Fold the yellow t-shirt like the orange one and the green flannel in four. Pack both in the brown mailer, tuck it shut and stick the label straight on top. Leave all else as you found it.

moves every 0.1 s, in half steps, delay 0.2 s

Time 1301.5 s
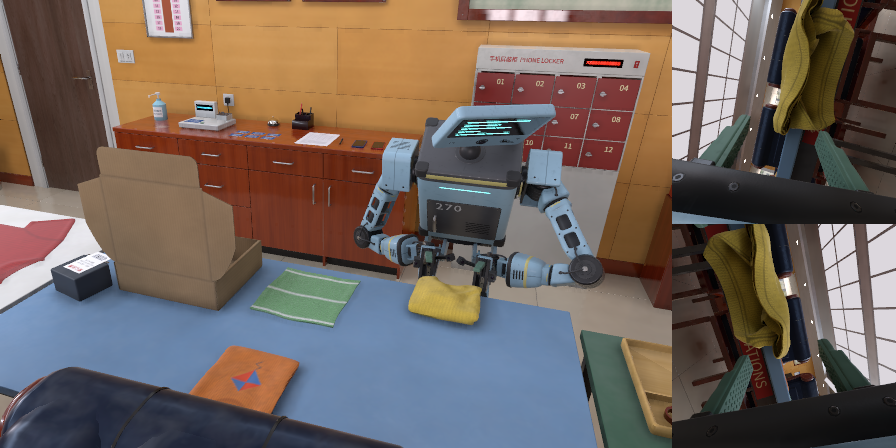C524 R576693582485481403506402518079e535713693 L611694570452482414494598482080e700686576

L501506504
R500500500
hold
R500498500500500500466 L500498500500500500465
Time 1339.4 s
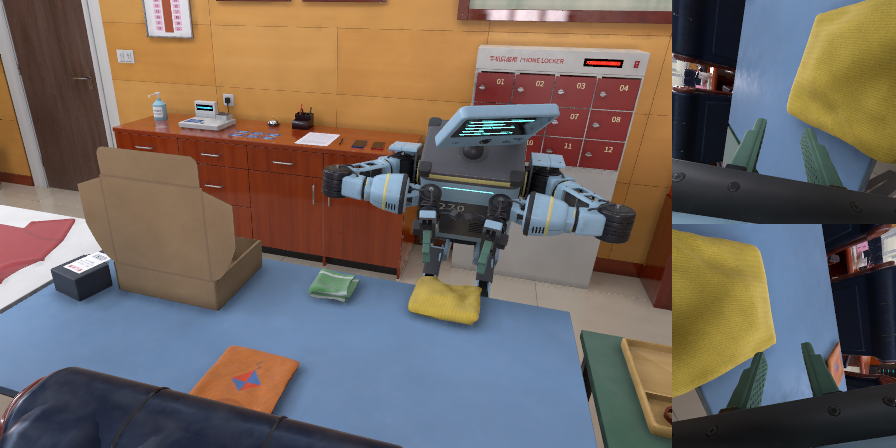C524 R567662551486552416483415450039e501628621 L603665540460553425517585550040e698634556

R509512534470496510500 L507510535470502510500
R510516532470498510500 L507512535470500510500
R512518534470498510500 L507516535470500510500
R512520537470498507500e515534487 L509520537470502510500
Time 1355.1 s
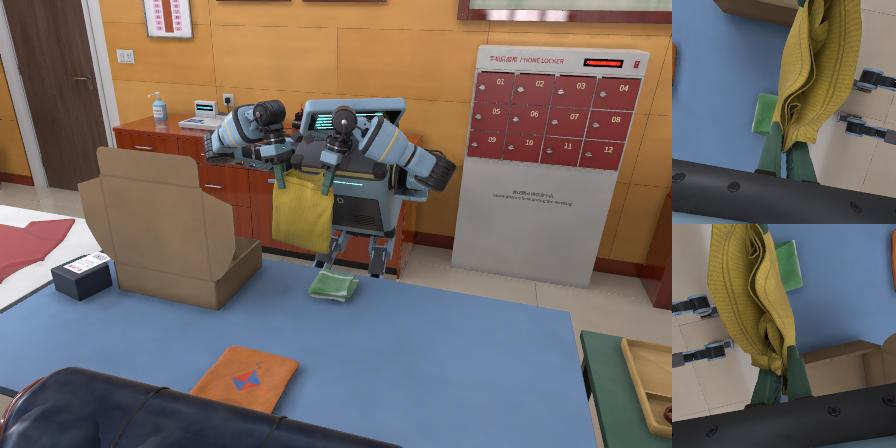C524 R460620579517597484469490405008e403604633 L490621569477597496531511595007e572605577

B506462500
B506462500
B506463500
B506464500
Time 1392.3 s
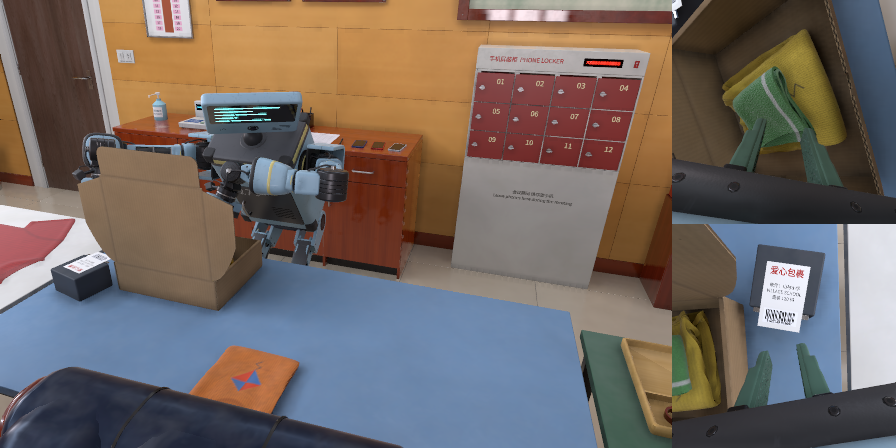C524 R322650581495595470401500514029e298622666 L401665585462588472570547553041e498618585

L511460491511476489500
L511460489511474489503
L511462486511476489500
L510462484511476491503
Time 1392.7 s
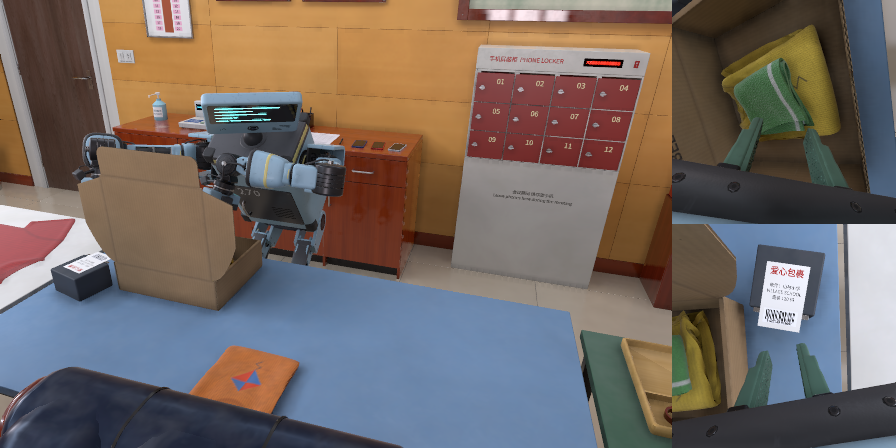C524 R322650581495595470401500514029e298622666 L404657583473593473564538567051e494612586

L508464480510472493500
L507464476508472494504e485470510
L505464469507472496500
L504464465507472496503
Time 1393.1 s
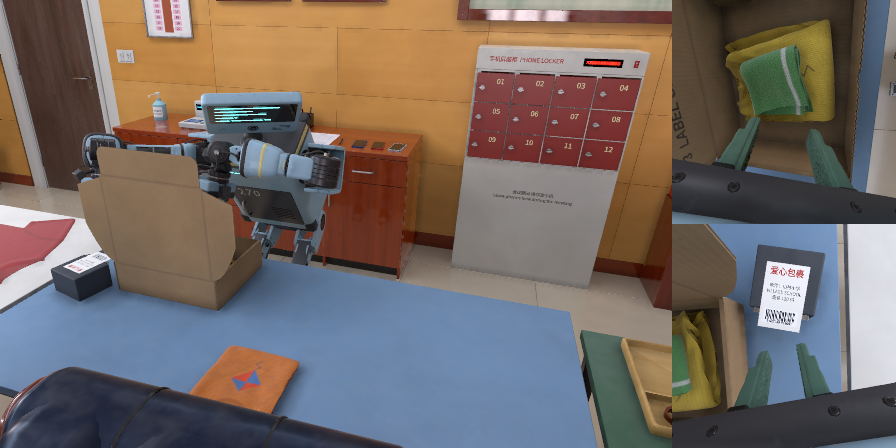C524 R322650581495595470401500514029e298622666 L405650580484596476553529580054e491608587

L503466460508472497500
L501472462506476497500
L500484477501486499500
L500496494500496500500
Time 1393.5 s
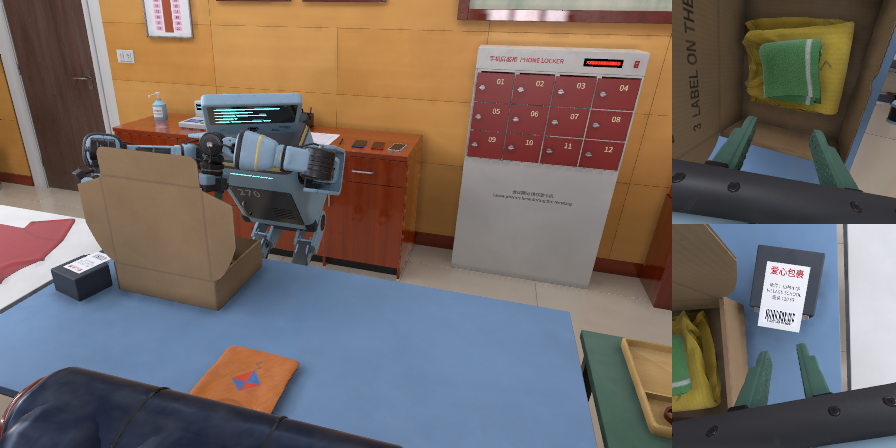C524 R322650581495595469401500514029e298622666 L406642572492598480536522591061e486604589

hold
L500500500
R499498501497498500500 L499494499499500501500
R494488511486494500500 L499474496494500503500
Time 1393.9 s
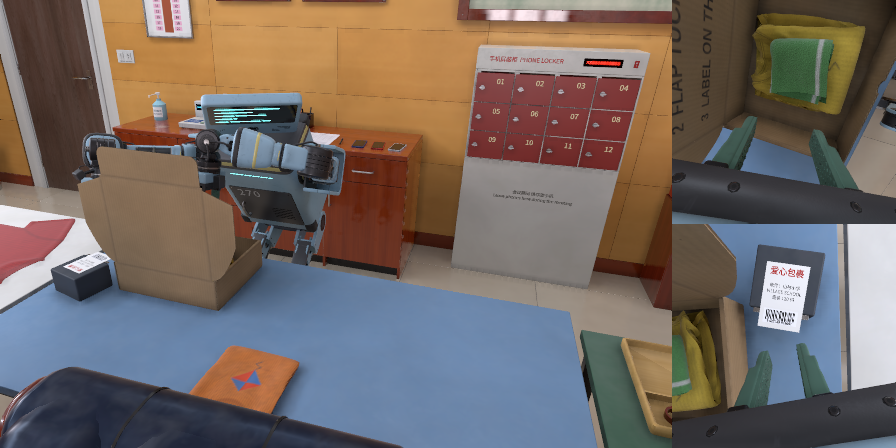C524 R322650581495595470401500514029e298622666 L406640570494598481530521593061e485603590

R492480520475488500497 L501454493490502507503
R490478521470486499500 L500446494489502509500
R492476520470486499500 L500446494489502509500
R492478517472486500500 L500448492489502509500e511474511
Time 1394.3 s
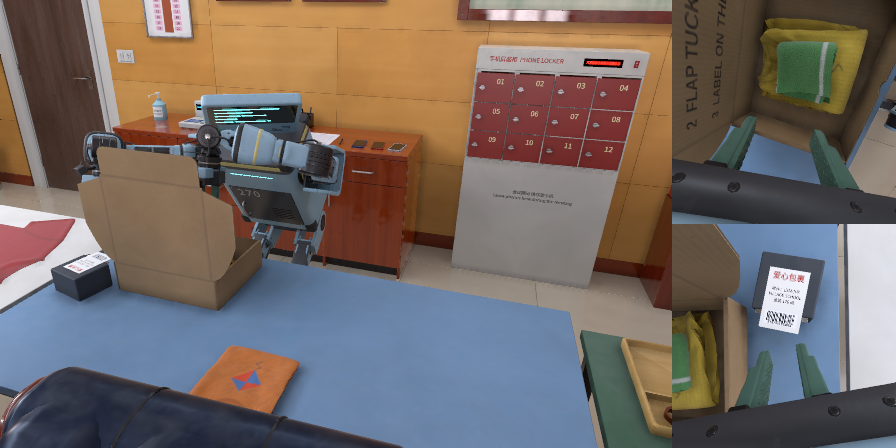C524 R321648583497592460400501509026e295623673 L406635569491597477530525592064e486601590

R493478516472488500496 L501448493489502509504
R493476513472488500500 L500448494489502509500
R493478510472486500500 L500448494489502509500
R494478506470486499500 L500448494490502507500
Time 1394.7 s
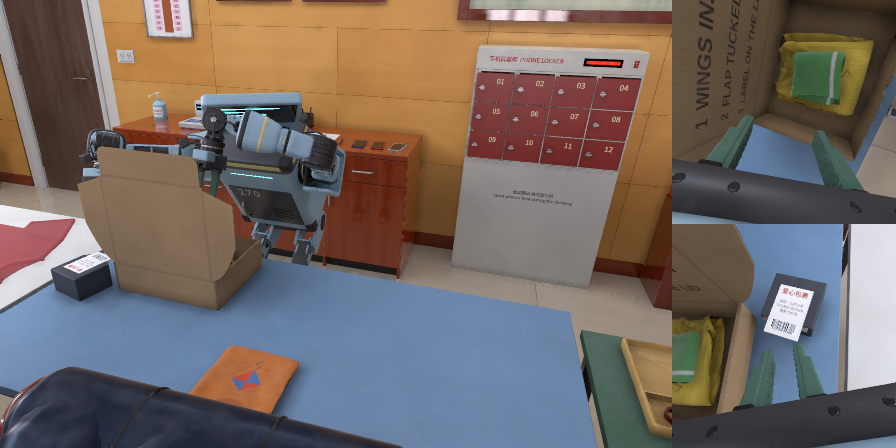C524 R319642587502580440400502499022e290626686 L406623567484594469529535589068e488596593

R496480504472486497494 L501448496490502507503
R497480500475482495500 L500448497489500509500
R497482500479478493497 L501448496489500506500e504476516
R499480501477478492500e497504534 L501448496490502504500e503474517
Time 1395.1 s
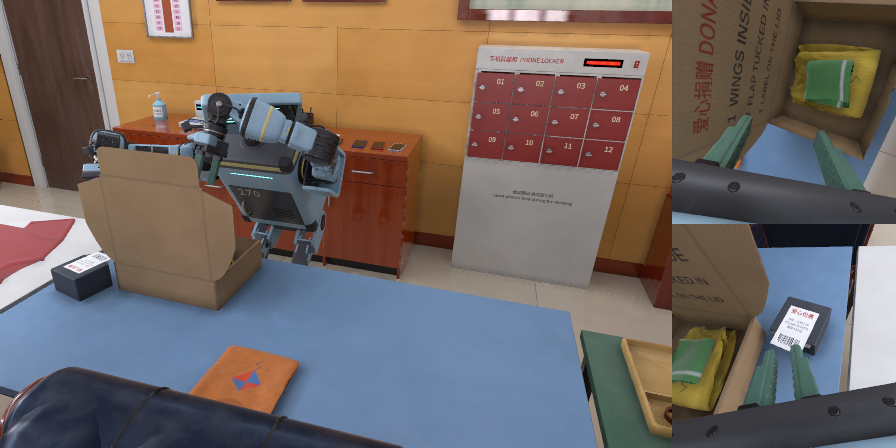C524 R318638588509565425401501488016e288630698 L406611566478590462528544585071e489592595

R499480501479478490497e499502530 L501448499490502504504
R500480500479478490500 L501446499492500506500
R500482500479478490500 L501448499492500506500
R499482501477478492500 L501450499490502504500
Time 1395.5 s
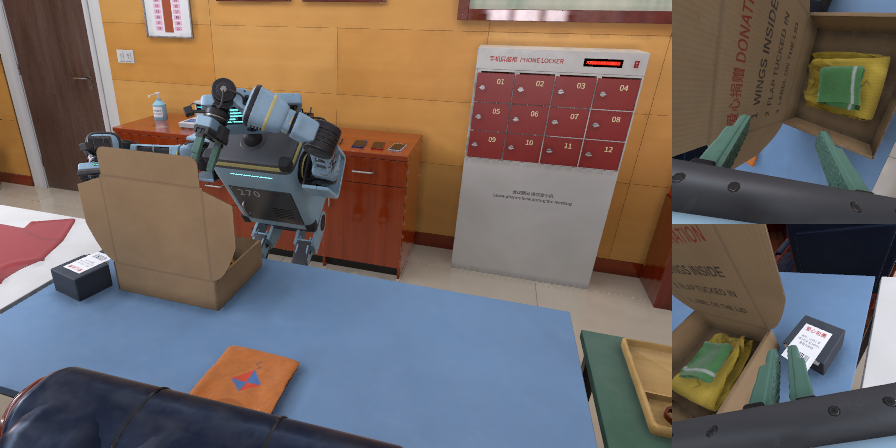C524 R318633589528549418405503469010e287631706 L407598565473585454527552581075e490586599

R501482501479478493496 L501448499490502504504
R503482500480478492500 L501446499490500504500
R501482499479478490495 L501448499490500504500
R500482497477476492500 L501448499492502503500e486494506
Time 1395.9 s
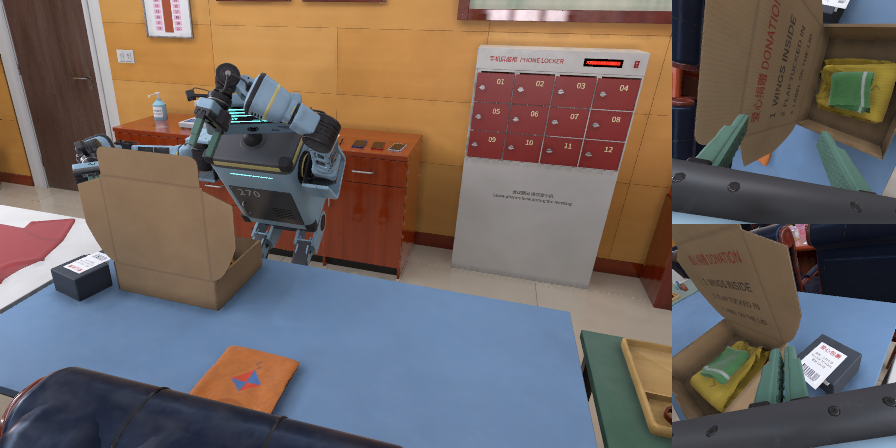C524 R318629589543535417411503455002e287633708 L407588565470581450526558577079e489583601

R500484497482480493500 L501454499492500503500e484500502
R501490499490490496500 L501476499
R503496500496496499500 L500494500499500501500
hold
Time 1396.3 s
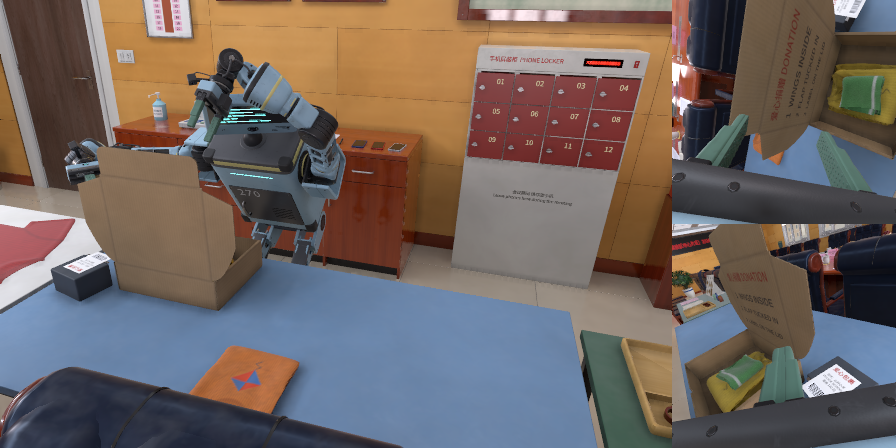C524 R317625588558519421419501441000e287636706 L407577564467576444524564573079e487581602

hold
hold
L500500500
B506500500
B520500499
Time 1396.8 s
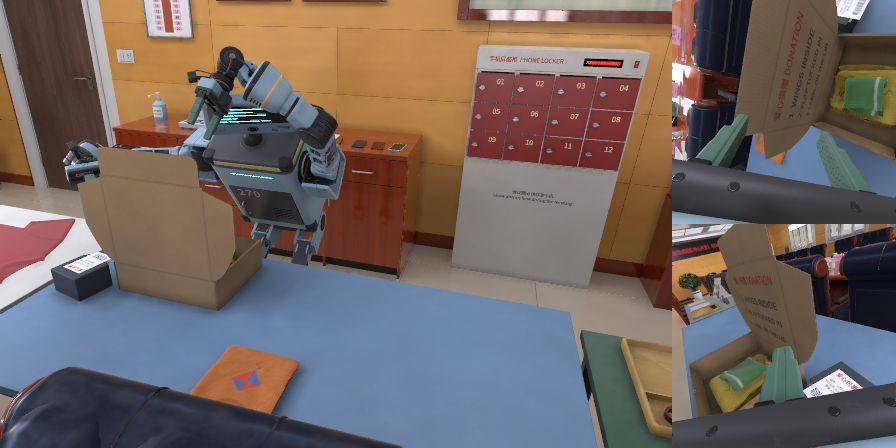C524 R318625588559517421420500440000e287637706 L407576564467576444524564573079e486581602

B535500499
B545500499
B545500499
B536500499
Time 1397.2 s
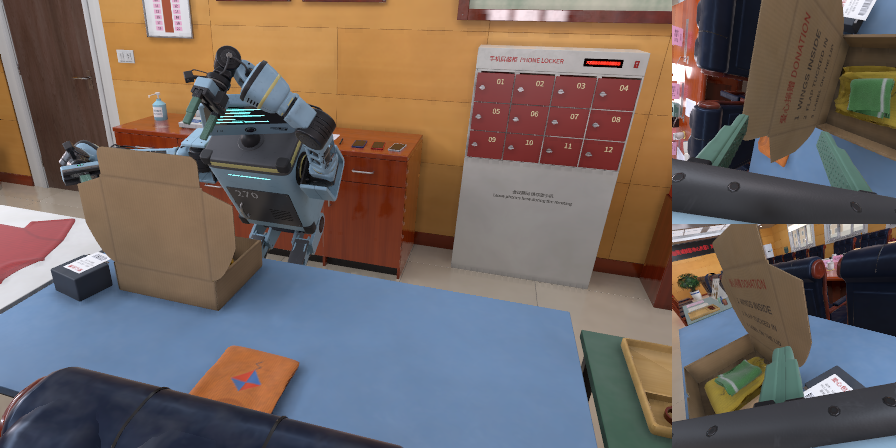C524 R315624582559517421420500440000e285636699 L405575558467576444524565573079e484580595

B521500499
R501496507
hold
hold
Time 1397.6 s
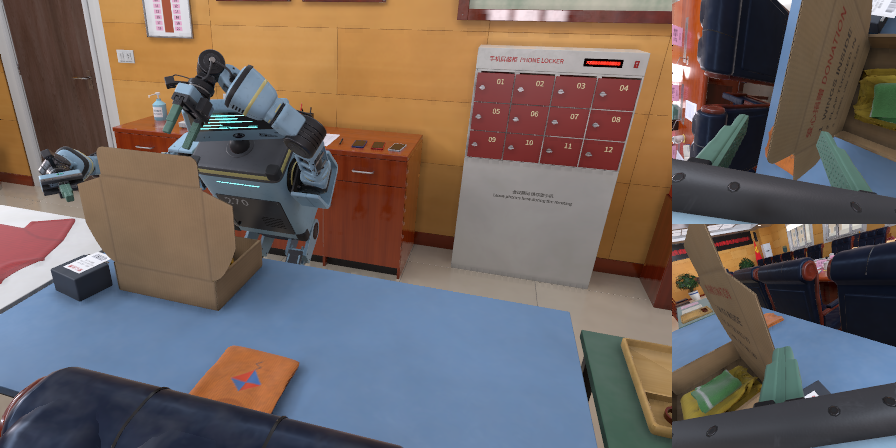C524 R309626565559518421420500440000e280637684 L399577541467576444524564573079e479581580

hold
hold
hold
hold
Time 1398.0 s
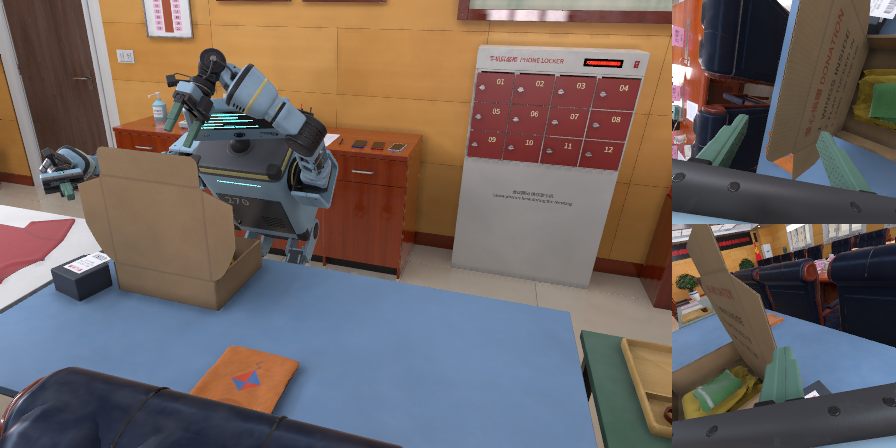C524 R310625567559518421420500440000e280637685 L399576542467576444524564573079e479581580

L496518484
L493540468
L491548460
L491544463
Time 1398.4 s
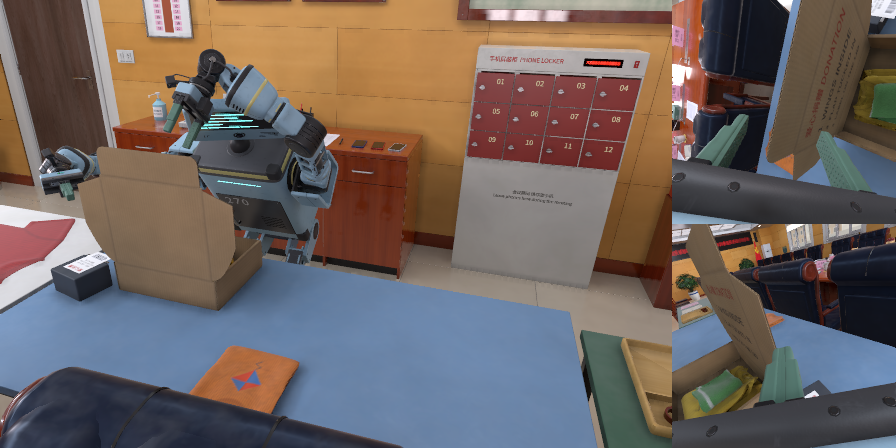C524 R310625567559517421420500440000e280637685 L399577541467576444524564573079e479581579

L490544465
L491542466
L496526479
hold
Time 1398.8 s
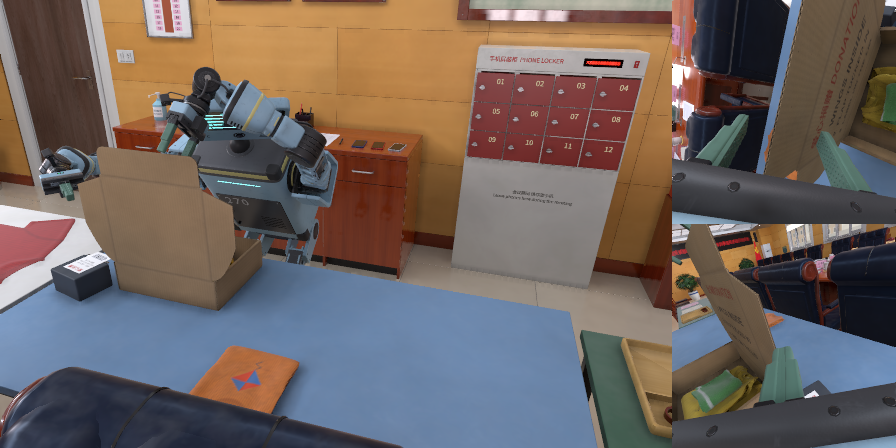C524 R310625567559518421420500440000e280637685 L396589532467576444524564573079e479589574

hold
L500500500
hold
L501504504500500500482
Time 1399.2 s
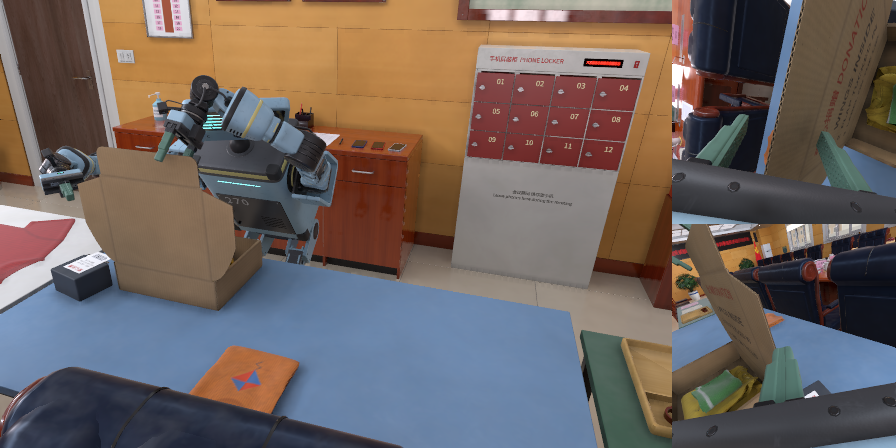C524 R310625567559518421420500440000e280637685 L396591530467576444524564573079e479590573

L503510514497500500500
L507516521493500501466
L509518523492500503500e531504497
L507516521492500503479
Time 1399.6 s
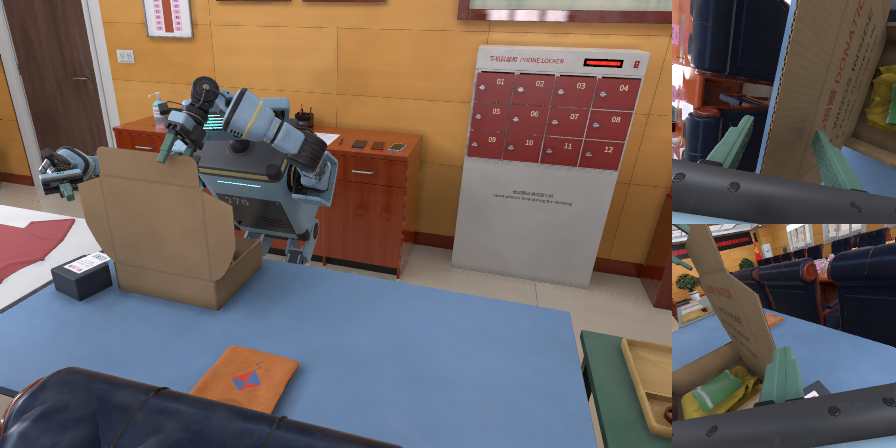C524 R310625567559518421420500440000e280637685 L396592531467575443524565572061e480590573

L504518518492500503500
L504524513486500503486
L503528508480500506500e521532484
L501524507475500509497e520536483
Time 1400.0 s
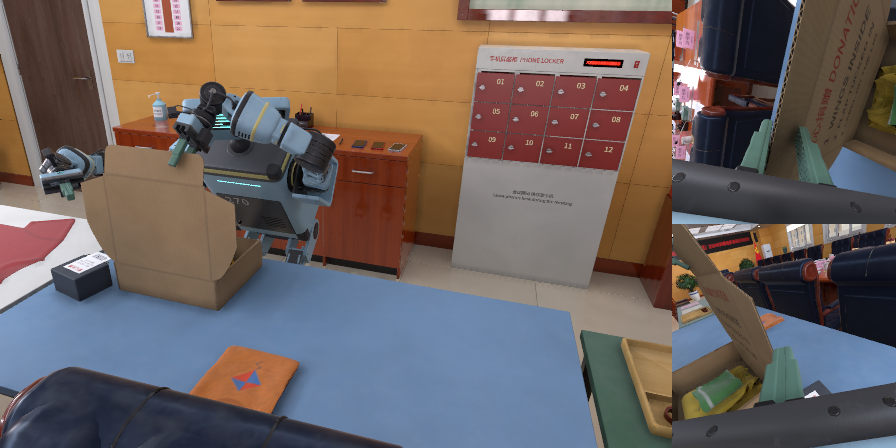C524 R310625567559517421420500440000e280636685 L398594537464570438522571567027e486591573

L501520504472500509500
L501514504469500509500
L501514501469498509500
L499514499476500507500
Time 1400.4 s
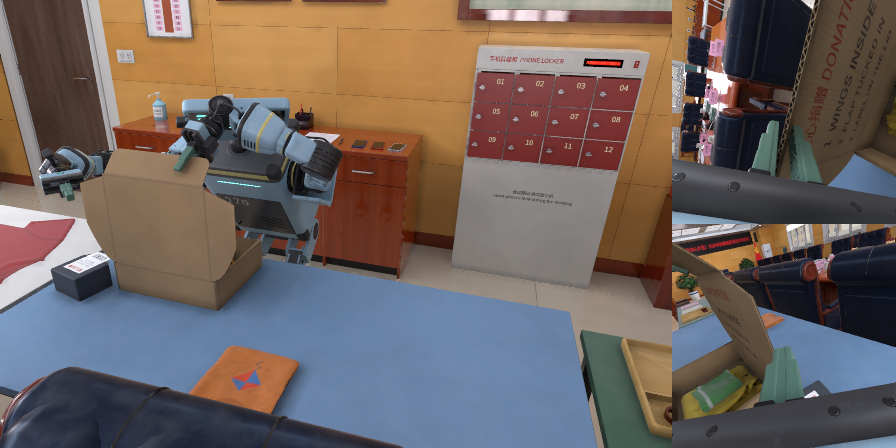C524 R310625567559518421420500440000e280637685 L399597539461555426517583553014e491596570

L497510497489500503500
hold
L499506496500500500500
hold
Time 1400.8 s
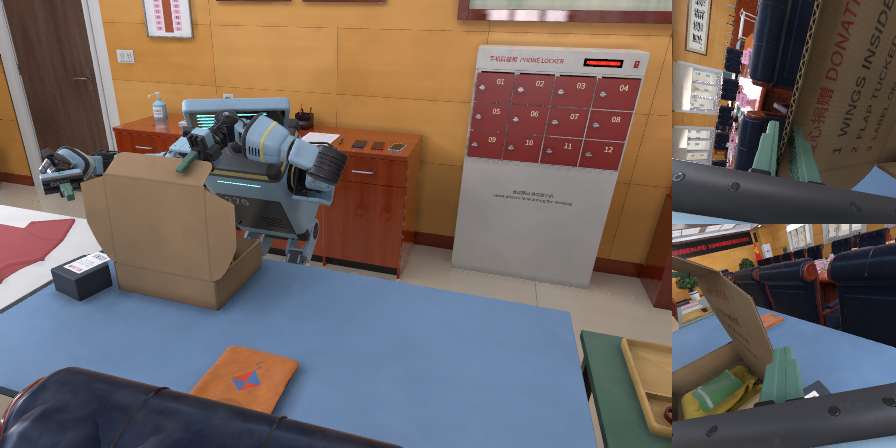C524 R310625567559518421420500440000e280637685 L399599540459540418513592538014e494599569

L500500500
hold
hold
hold
hold
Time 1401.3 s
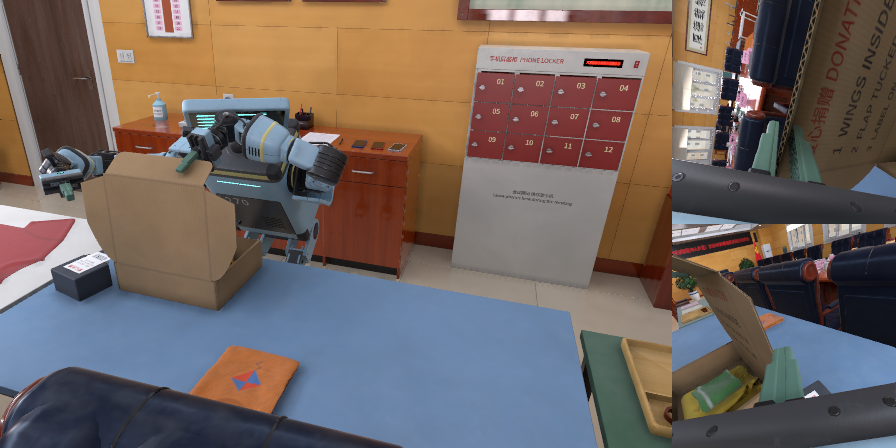C524 R310625567559518421420500440000e280637685 L399599540459540418513591539014e494599569

L499508496484500504500
L497514494472500509500
L499516496468500510500
L500516497466500512500
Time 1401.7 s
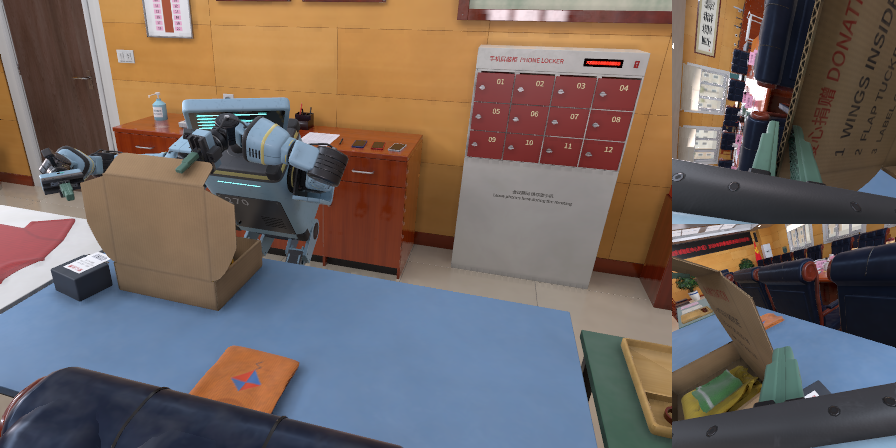C524 R310625567559517421420500440000e280637685 L399600540457530415510595529014e495601569

L499516499463500512500
L499512499463500512500
L500512497465500510500e501524493
L500512497465500510500e501524493
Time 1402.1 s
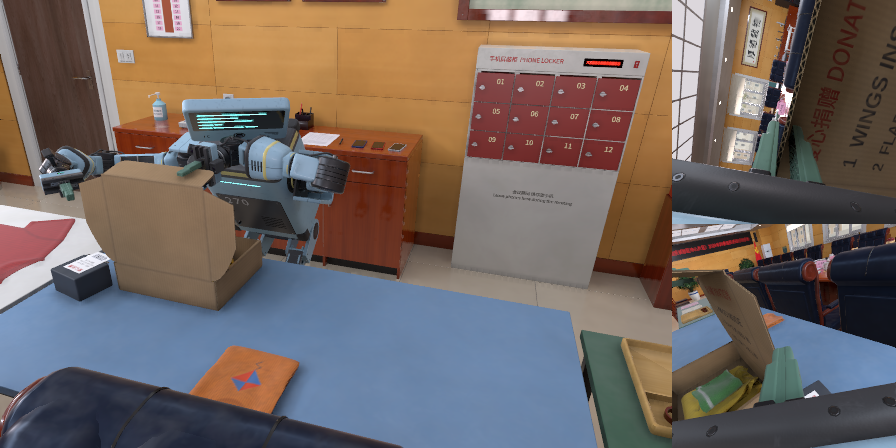C524 R310625567559518421420500440000e280637685 L399602540456507411502600507014e497605567

L499512496465500513500e496532490
L499512496466500512500e496530490
L499510499479500507500
hold
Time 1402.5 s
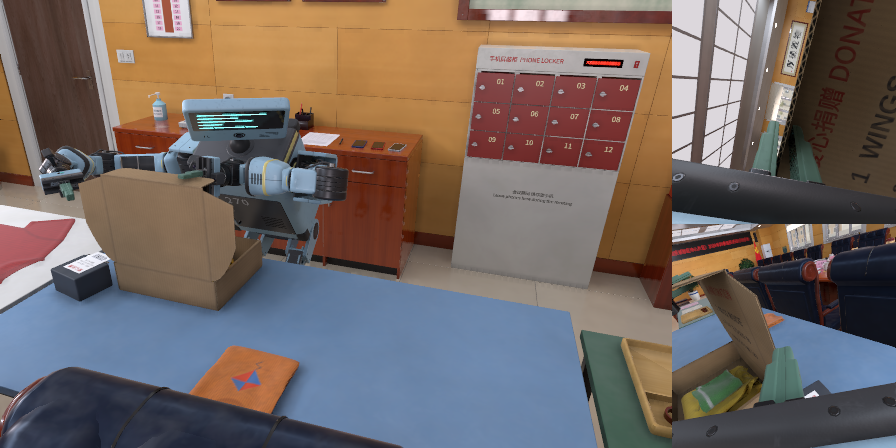C524 R310625567559518421420500440000e280637685 L399604540457480412493598481013e497611565

hold
L499502499499500499503
hold
L499502499497500500500
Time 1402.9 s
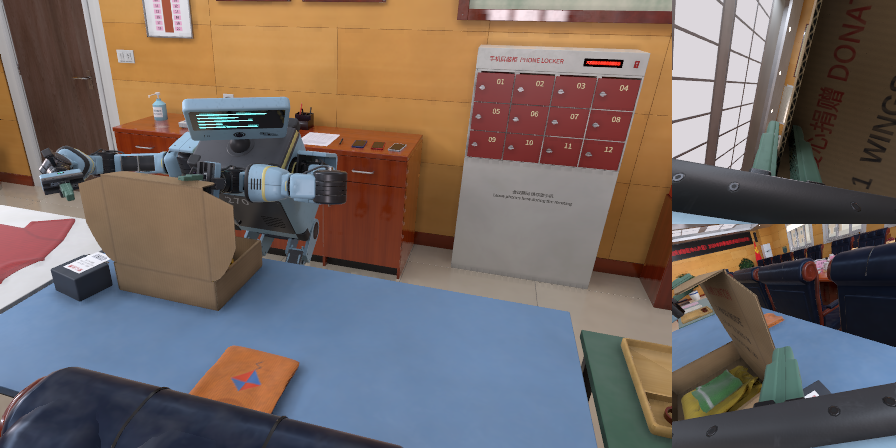C524 R310625567559518421420500440000e280636685 L399604540457474414491596475013e496613565

L499504499486500506500
L500510497472500509500
L499512496465500510500
L499512496463500512500
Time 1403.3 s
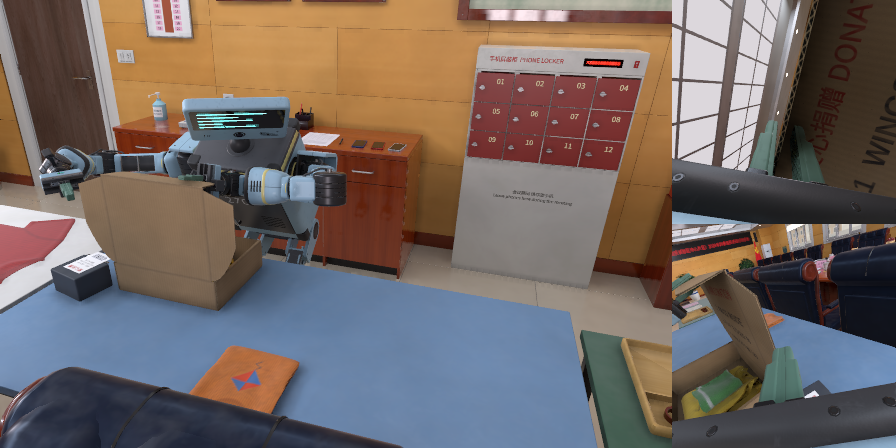C524 R310625567559518421420500440000e280636685 L399605540458463417489593465017e496616564

L497512494463500512500e487526493
L499510493466500512500e486520494
L497508494468500510500e482520496
L499508496472500509500
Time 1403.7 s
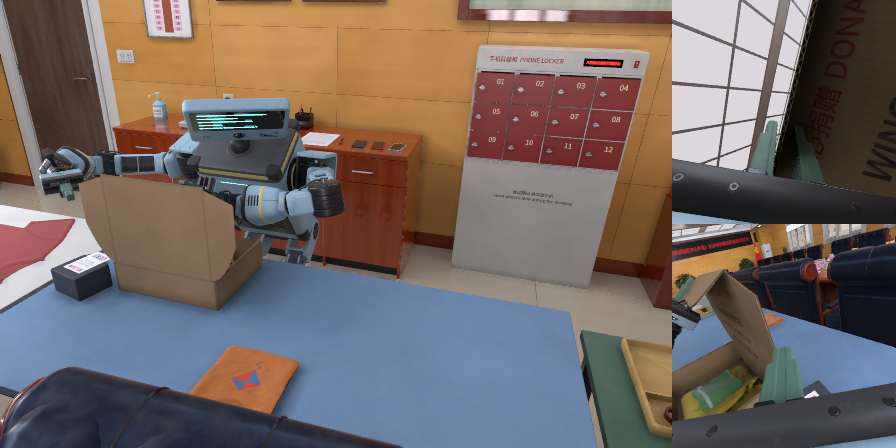C524 R310625567559518421420500440000e280637685 L399607539461442428482581445017e494621563

L499508496475500509500
L499510496477500506500
L497508497486500503500
hold
